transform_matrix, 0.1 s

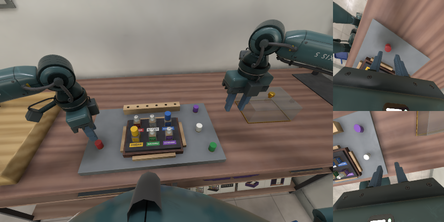R 425 -261 157, 0 0 -100, 0 -100 0, 34. L 408 196 108, 0 0 -100, 94 33 0, 34. Base. Camera 110 -8 480, 70 -7 -71, -10 -99 0
right matrix: 1.000 -0.004 0.000 0.425 -0.004 -1.000 0.004 -0.261 0.000 -0.004 -1.000 0.157; gripper: 0.034
left matrix: -0.331 0.944 0.002 0.408 0.944 0.331 0.001 0.196 0.001 0.002 -1.000 0.108; gripper: 0.034
base: 0.000 0.000 0.000

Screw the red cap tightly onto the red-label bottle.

right matrix: 1.000 -0.005 -0.001 0.425 -0.005 -1.000 0.002 -0.261 -0.001 -0.002 -1.000 0.157
left matrix: -0.584 0.812 0.005 0.408 0.812 0.584 0.002 0.198 -0.001 0.006 -1.000 0.080
